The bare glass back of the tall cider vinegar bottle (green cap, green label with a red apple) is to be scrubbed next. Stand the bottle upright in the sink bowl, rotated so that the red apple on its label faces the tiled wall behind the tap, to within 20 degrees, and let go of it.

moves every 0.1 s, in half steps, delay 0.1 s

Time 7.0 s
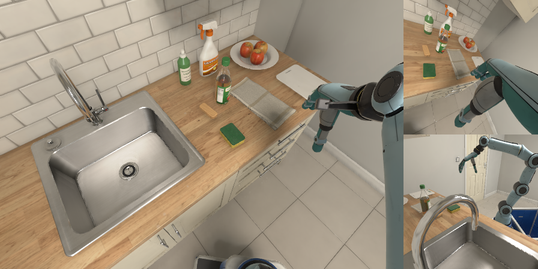C556 R565610329500600500514500599114t518487647i525624648m505625649r485625645l467623622e534584199

hold
R495502509t500503501i500496501m500496500r500496500l500497501
R485502524503500500500t500507501i500493501m500493500r500493500l500495503
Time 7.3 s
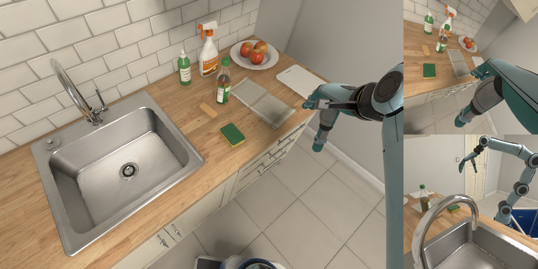C556 R565610329500600500514500599114t518488647i525623649m505624649r485624645l467622623e534584199

R465504555504500498500t500510501i500491500m500490500r500490500l500493504
R442504591508500500500t500511500i500490500m500489500r500490500l500494503
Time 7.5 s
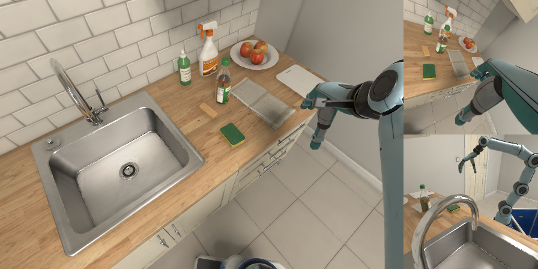C556 R563610332500600501514499599105t518494648i525616650m505618649r485618645l466618625e536583200

R424506621510500498500t500510500i500490500m500489500r500489500l501494503
R413506635513500498500t500510500i500490500m500489500r500489500l500495502
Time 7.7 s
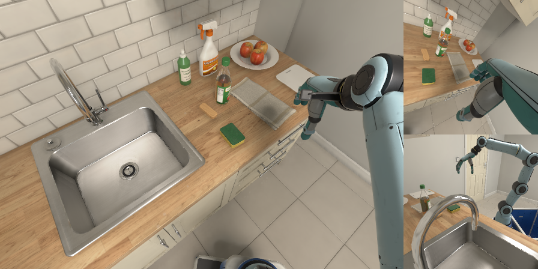C556 R558610341501600503514497599091t518501648i525610649m505610649r485611645l467612628e540582205

R409508640514500500500t500511500i500490500m500489500r500489500l500494502
R406506643514500500500t500501500i500501500m500499500r500495500l500493502
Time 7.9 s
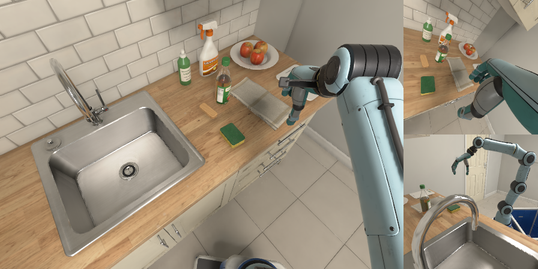C556 R551611352502600506514494599078t518507648i525603649m505603649r485604645l467609629e544580212

R408508644514500500500t500508500i500497500m500498500r500495500l500492501
R408508644514500500500t500499500i500499500m500498500r500499500l500497500
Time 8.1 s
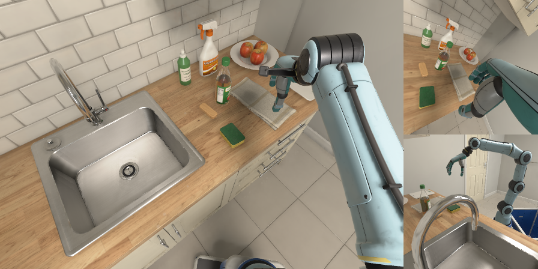C556 R544611364502600509514490599078t518509648i525604650m505604649r485601645l467604630e546579221

R408508644516500498500t500503500i500496500m500495500r500497500l500497500
R408508644516498498500t500502500i500496500m500496500
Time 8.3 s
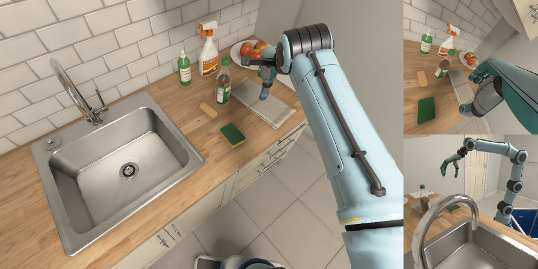C556 R537612375503599513514487598073t518510648i525601649m505600649r485600645l467603630e546578231

R408508644516498501500t500510500i500496500m500498500
R408508644516500501500t501521498i500490499m500496499
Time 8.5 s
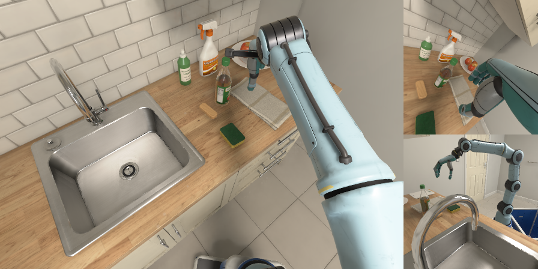C556 R527613389503598517513482598064t518516648i525598649m505598649r485599645l467601630e545579241

R413508638514500500500t500499500i500499500m500499500
R419508627514500500500t500493500
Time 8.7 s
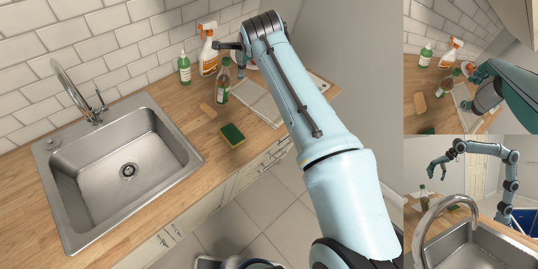C556 R522613398503598520514480597053t518525648i525594649m505596649r485599645l467601630e542580251

R435506604511500500500
R453504576508500500500
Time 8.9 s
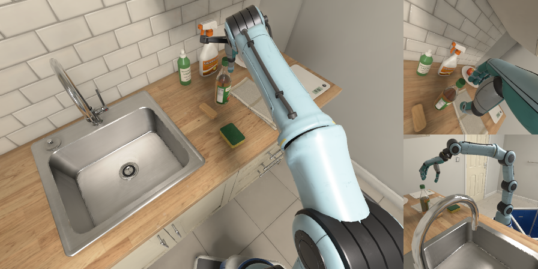C556 R516614407504597523513477596065t518515648i525597649m505597649r485599645l467601630e539581260

R472502547
hold
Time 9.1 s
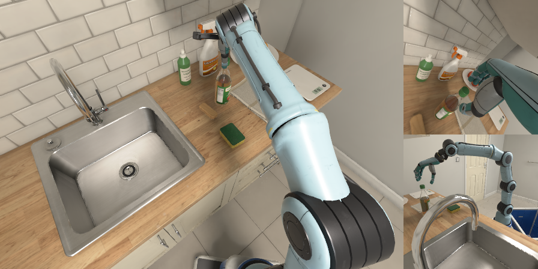C556 R513614412504597524513476596066t518514648i525597649m505597649r485599645l467601630e538582264

hold
hold
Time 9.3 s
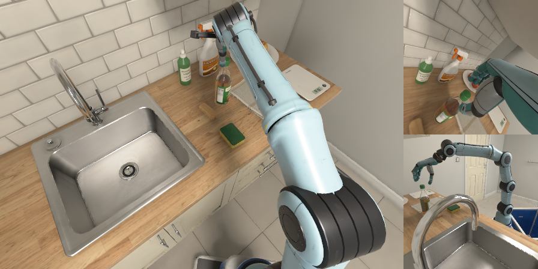C556 R512614413504597525513475596066t518514648i525597649m505597649r485599645l467601630e538582265

hold
R500500500501500501500
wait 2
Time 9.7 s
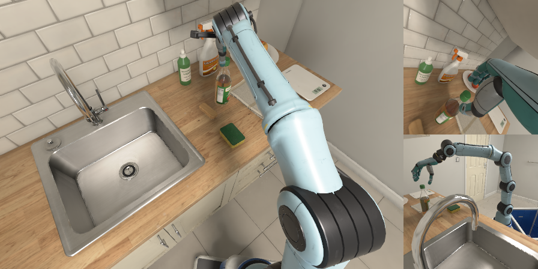C556 R512614413504597525513475596066t518514648i525597649m505597649r485599645l467601630e538582265

Rt500501500
R506502500t500504500i500496500m500496500r500496500l500496500
R510508501t500505500i500495500m500495500r500495500l500495500
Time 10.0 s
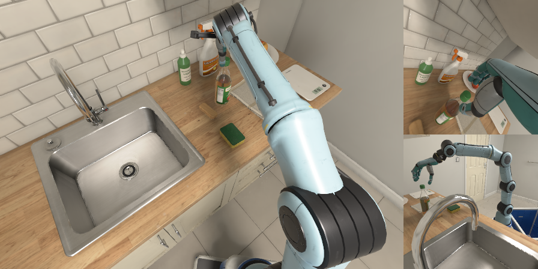C556 R512614413503597525514474596064t518515648i525597649m505597649r485598645l467600630e538582265

R513520504t500505500i500495500m500495500r500495500l500495500
R513534507t500504500i500495500m500495500r500495500l500495500
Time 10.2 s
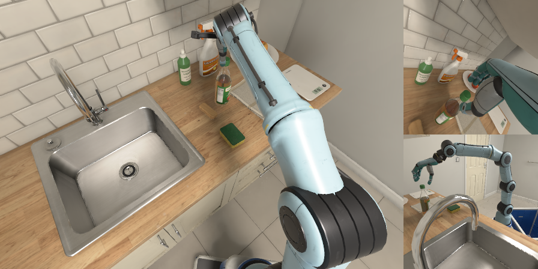C556 R513615413503597525514474596058t518518648i525593649m505593649r485595645l467597630e538582265

R510546512t500504500i500494500m500495500r500495500l500495500
R507552513t500504500i500494500m500495500r500495500l500495500
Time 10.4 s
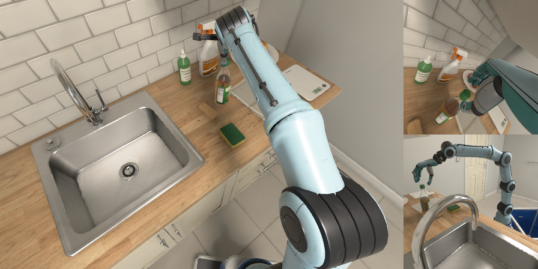C556 R514617414503597525514474596053t518520648i525591649m505591649r485592645l467594630e538583265

R503548514t500504500i500494500m500495500r500495500l500495500
R502538510t500504500i500494500m500495500r500495500l500495500
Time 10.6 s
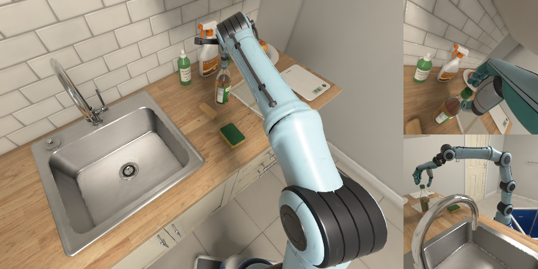C556 R515622415503597525514475596047t518522648i525587649m505587649r485589645l467591630e538583266

R502524507t500504500i500494500m500495500r500495500l500495500
Rt500505500i500494500m500495500r500495500l500495500
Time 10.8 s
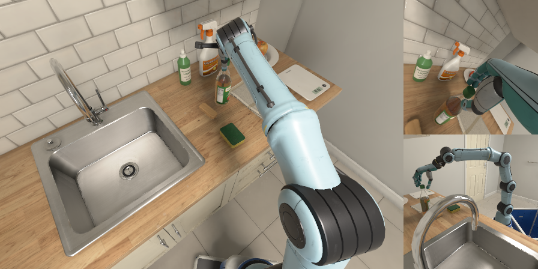C556 R515625416503597525514474596041t518525648i525583649m505584649r485585645l467587630e538583266

Rt499505500i500494500m500495500r500495500l500495500
Rt499505500i500494500m500495500r500495500l500495500
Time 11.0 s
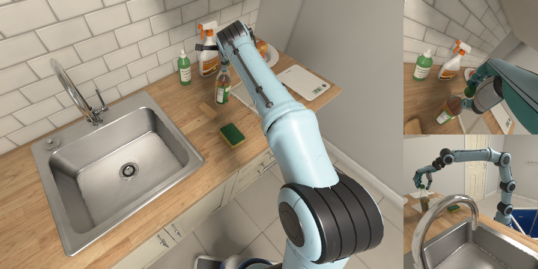C556 R515626416503597525514474596033t518528648i525578650m505580649r485581645l467583630e538583266

R500500500t500505500i500494500m500495500r500495500l500495500
Rt500505500i500499500m500495500r500495500l500495500
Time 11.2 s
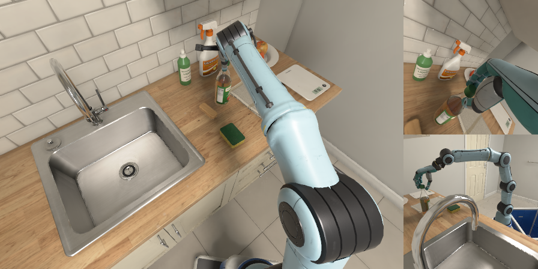C556 R515626416503597525514474596029t518530648i525576650m505578649r485579645l467581630e538583266

Rt500505500i500500499m500495500r500495500l500495500
Rt500501500m500495500r500495500l500494500
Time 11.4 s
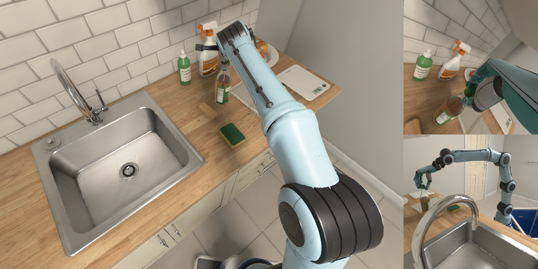C556 R515626416503597525514474596025t518532648i525576650m505575649r485576645l467578630e538583266

Rt501510498i500490498m500497499r500493500l500494500
Rt502520493i499485496m500495497
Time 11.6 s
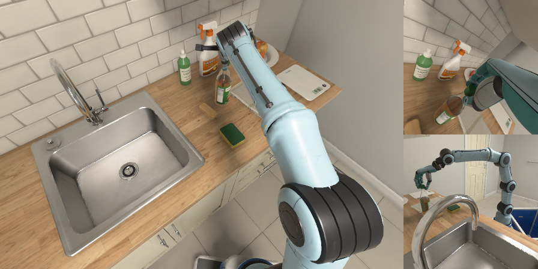C556 R515626416503597525514474596025t518533649i525576649m505574650r485573645l467574630e538583266

Rt502522493
Ri499486496m500494497r500498500l501498500
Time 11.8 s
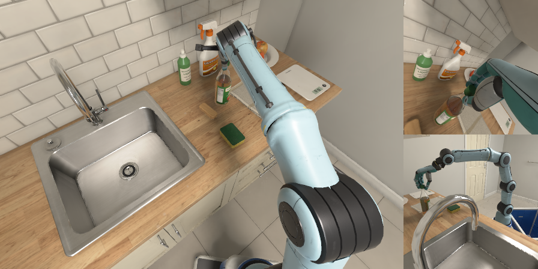C556 R515626416503597525514474596022t518535648i525574649m505574649r485569645l467571630e538583266

hold
hold
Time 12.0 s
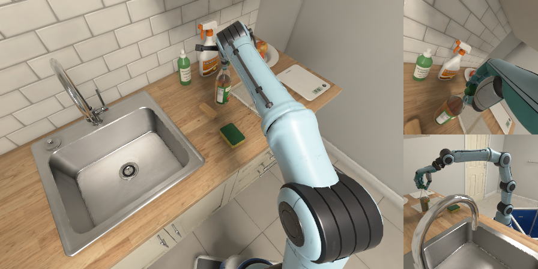C556 R515626416503597525514474596021t518535648i525574650m504574649r485568645l467570630e538583266

Rm501493498
hold
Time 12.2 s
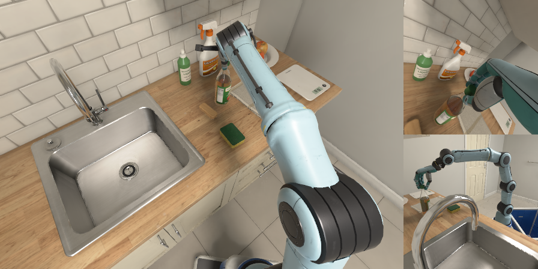C556 R515626416503597525514474596021t518535648i525574650m504574649r485567645l467570630e538583266

hold
hold
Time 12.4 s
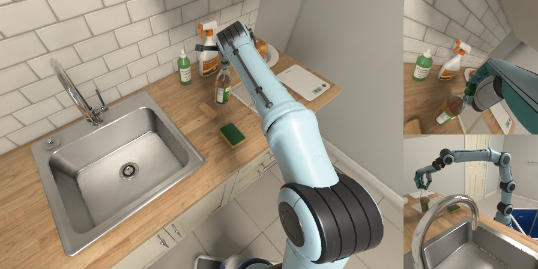C556 R515626416503597526514474596021t518535648i525574650m505574649r485567645l468570630e538583266

R500490500
R500478500
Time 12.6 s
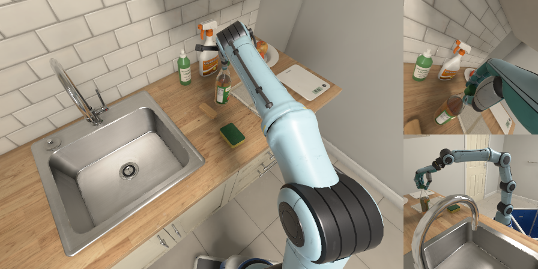C556 R515626416503597526514474596021t518535648i525574650m505574649r485567645l468570630e538583266

R500456500
R500432497t502524493i499484495m500493497
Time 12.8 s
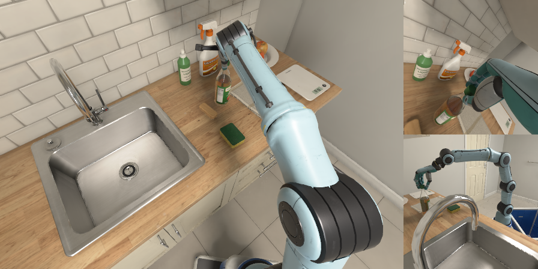C556 R515625417503597525514475596022t518535648i525574650m505574649r485567645l468570630e538583267

R500416497t502526491i499483494m500492496
R500410497t503529490i499481494m500491496
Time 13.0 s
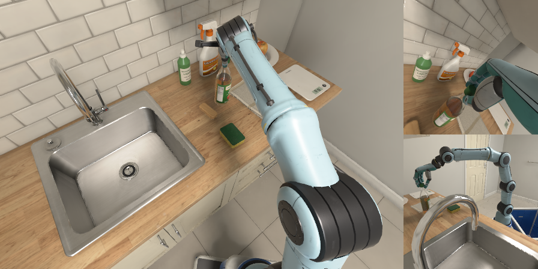C556 R515620417503597525514475596021t518535648i525574650m505574649r485567645l468570630e538583267

R500422497
R500444497
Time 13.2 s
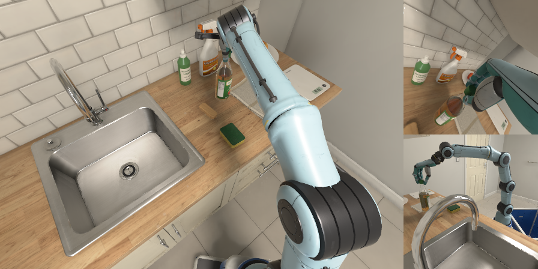C556 R515613416503597525514474596021t518535648i525573650m504574649r485567645l468570630e538583268

R500466497i499482493
hold
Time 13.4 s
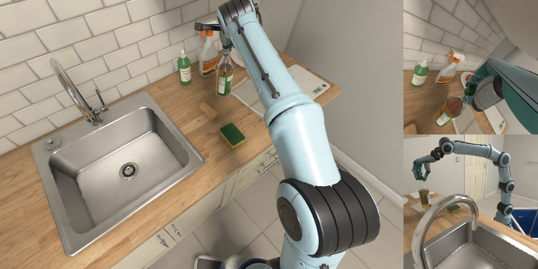C556 R515609416503597525514475596021t518535648i525573650m504574649r485567645l468570630e538583268

hold
R500494500
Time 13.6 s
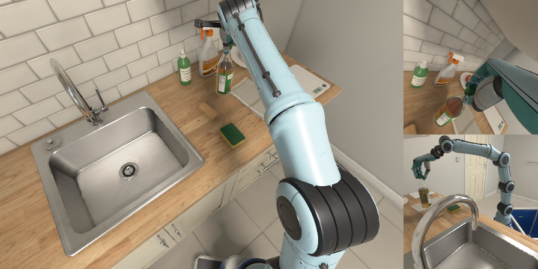C556 R515608416503597525514474596021t518535648i525573650m504574649r485567645l468570630e538583268

hold
hold
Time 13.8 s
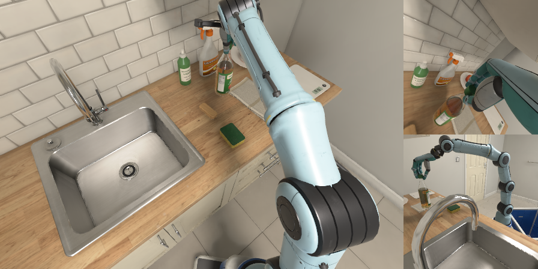C556 R515608416503597525514474596021t518535648i525573650m504574649r485567645l468570630e538583268

R496494493500496500500
R487494485500490500500
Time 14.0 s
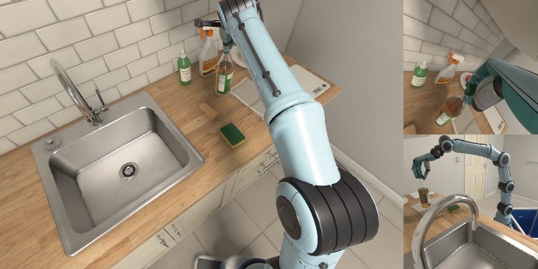C556 R515608416503597525514474596021t518535648i525573650m504574649r485567645l468570630e538583268

R471494470500480500500
R456494456500470500500
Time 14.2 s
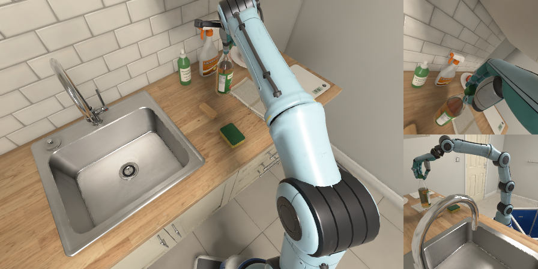C556 R514608415503597525511474596021t517535648i525573650m504574649r485567645l468570630e538583267

R436494437500456500500
R422496423500444500500
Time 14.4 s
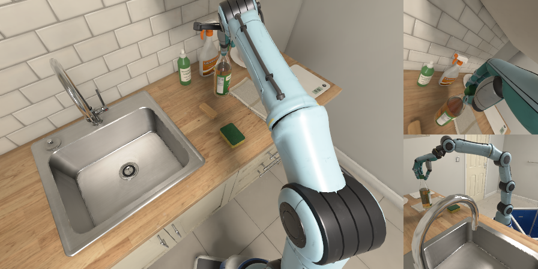C556 R509608411500597526499474597021t517535648i525573650m504574649r485567645l468570630e539582263

R410494415500436500500
R406494411500432500500
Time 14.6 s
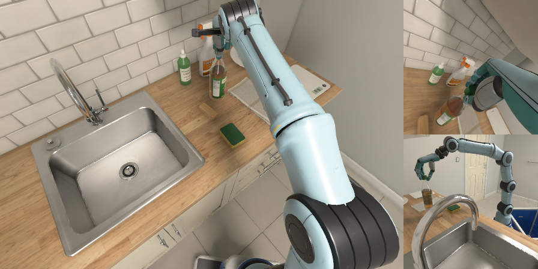C556 R503608406497597525487474596021t517535648i525573650m504574649r485567645l468570630e540580258

R404494409500432503500
R404494406500432503500
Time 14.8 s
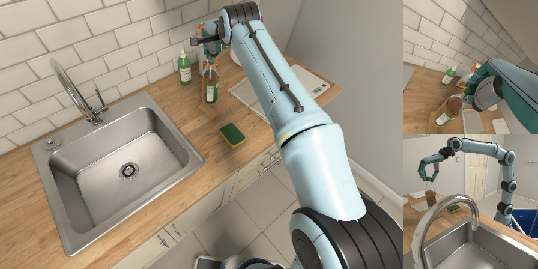C556 R496608399493597525470475592021t517535648i525573650m504574649r485567645l468570630e541580254

R403492408500432503500
R403492408499430501500
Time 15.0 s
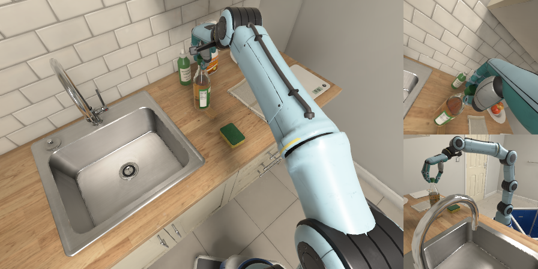C556 R488608391489597523454474585021t517535648i525573650m504574649r485567645l468570630e541579251

R401492409499430501500
R403492408497430503500
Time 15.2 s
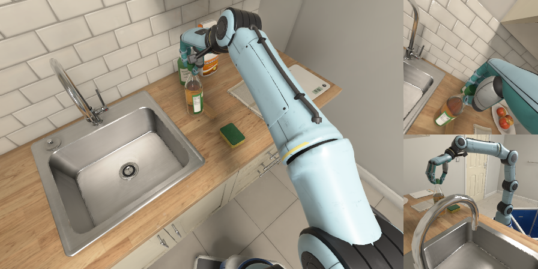C556 R480608384485597520438475575021t517535648i525573650m504574649r485567645l468570630e541579249

R401494409497430503500
R401494409497430503500
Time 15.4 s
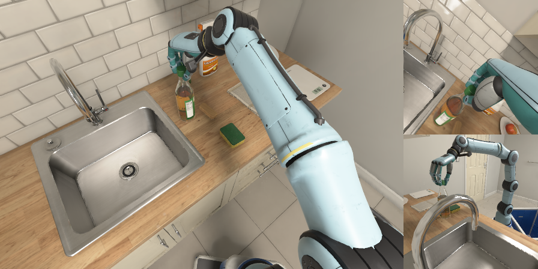C556 R472608377481597517426475562021t517535648i525573650m504574649r485567645l468570630e541579250

R401494409497430503500
R401496409497430503500
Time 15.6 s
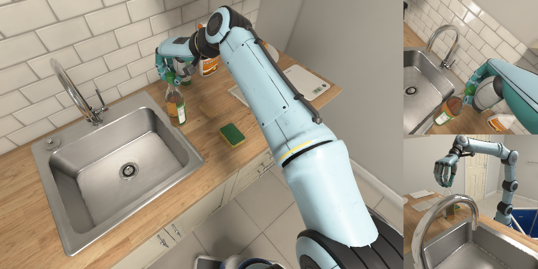C556 R464608369478597513415475547021t517535648i525573650m504574649r485567645l468570630e540580251

R401500409499430501500
R403510414499430501500
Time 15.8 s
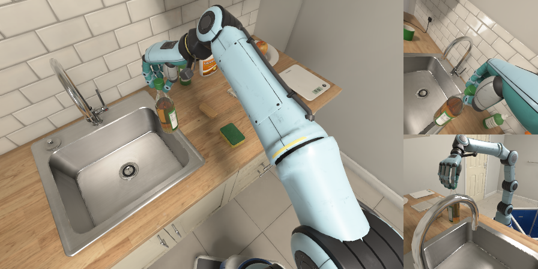C556 R456608362476597509408475530021t517535648i525573650m504574649r485567645l468570630e538580253

R410534420499430501500
R422562431497430503500
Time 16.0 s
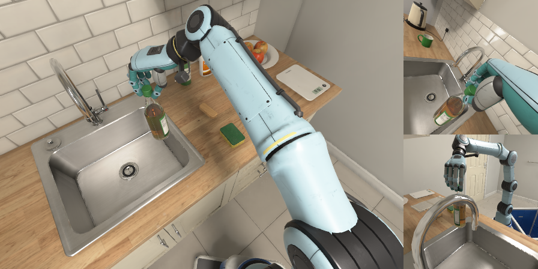C556 R448609355475597504404475512021t517535648i525573650m504574649r485567645l468570630e536581256

R441590446496430502500
R458610463496432502500
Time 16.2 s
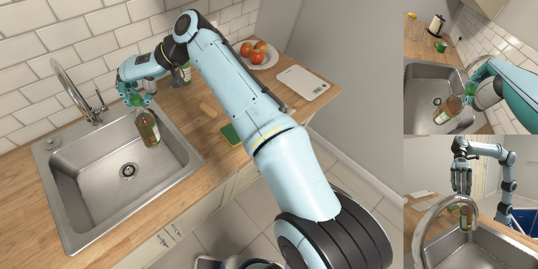C556 R442615349475597499403475494021t517535648i525573650m504574649r485567645l468570630e533582261

R474624478497432500500
R486630489497432500500
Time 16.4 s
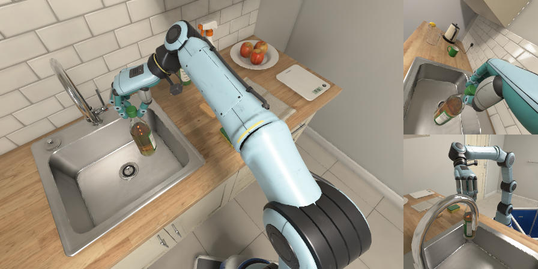C556 R439624346475597494406475476021t517535648i525573650m504574649r485567645l468570630e529584266

R493632496497430500500
R497632500497430500500
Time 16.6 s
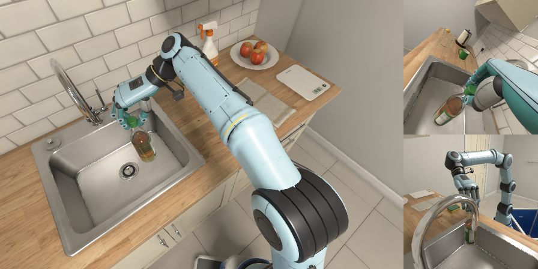C556 R438634345477597490412475459021t517535648i525573650m504574649r485567645l468570630e525587273

R499626501497434500500
R499618501497438500500
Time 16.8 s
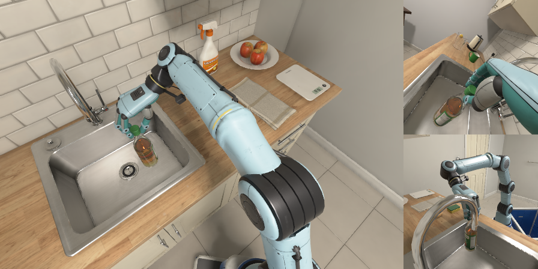C556 R437647345480597485424474440021t517535648i525573650m504574649r485567645l468570630e521591280

R499602501497448500500
R500582503499458499500
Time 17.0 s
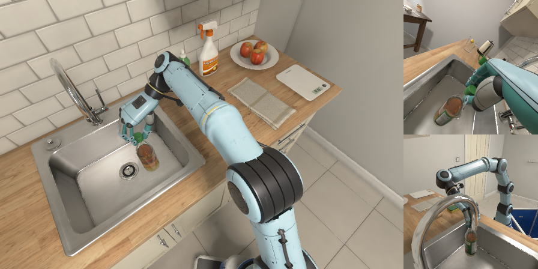C556 R437654345482597482432474431021t517535648i525573650m504574649r485567645l468570630e517595286

R501558501499468499500
R500536500500478500500
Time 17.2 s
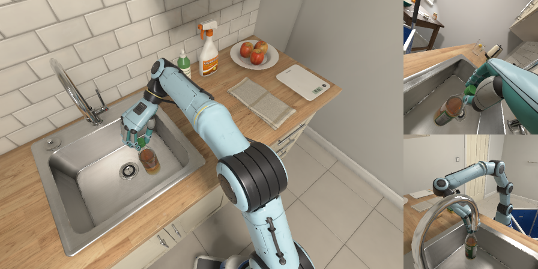C556 R437661345484597479440474424021t517535648i525573650m504574649r485567645l468570630e514598290

R500518500
hold
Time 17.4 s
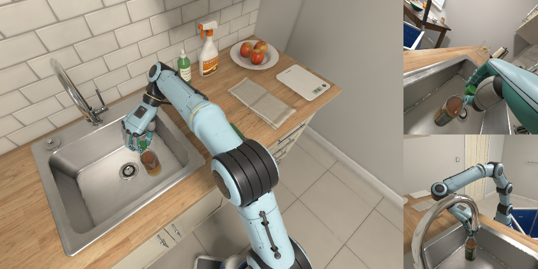C556 R438664345485597479445474421021t517535648i525573650m504574649r485567645l468570630e513600291

hold
hold
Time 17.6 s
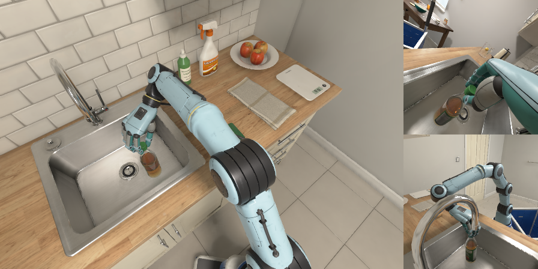C556 R437665345485597478446474420021t517535648i525573650m504574649r485567645l468570630e512600292

hold
hold
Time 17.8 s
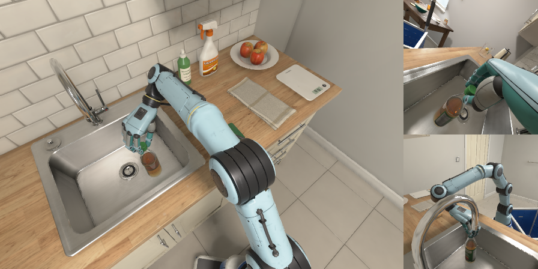C556 R437665345485597478446474420021t517535648i525573650m504574649r485567645l468570630e512600292

hold
hold
